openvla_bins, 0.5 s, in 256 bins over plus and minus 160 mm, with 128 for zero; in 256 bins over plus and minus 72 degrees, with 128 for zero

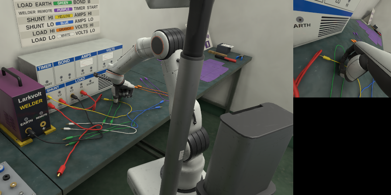R -169 29 1395, -15 85 50, 32 -44 84, 0, tips 26 58 155, 28 75 157, 9 63 90, -14 59 80, -31 59 73. Base. Camera 717, 8 -87 -49

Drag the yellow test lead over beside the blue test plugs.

187 118 111 126 148 139 0 128 128 128 128 128 128 128 128 128 128 129 128 128 129 127 128 128 128
